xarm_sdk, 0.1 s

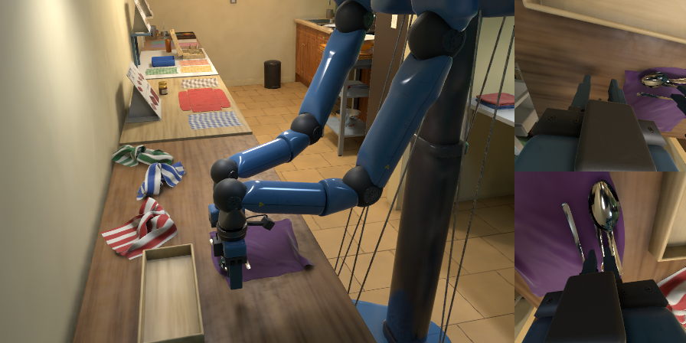R 529 40 837, 1 0 -100, 100 5 1, 16. L 541 245 877, 0 0 -100, -1 -100 0, 35. Base. Camera 647 1065 1540, -18 -89 -42, -98 21 -2
right.set_servo_cartesian([528.7, 40.1, 837.3, 179.6, 0.0, 92.9])
right.set_gripper_position(142)
left.set_servo_cartesian([541.5, 245.1, 876.8, 180.0, 0.0, -0.4])
left.set_gripper_position(317)
base.move(0.0, 0.0, 0.0)

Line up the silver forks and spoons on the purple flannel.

right.set_servo_cartesian([528.0, 39.7, 832.0, 179.6, 0.0, 92.9])
left.set_servo_cartesian([541.6, 245.1, 876.8, 180.0, 0.0, -0.4])
base.move(-0.1, 0.0, 0.0)
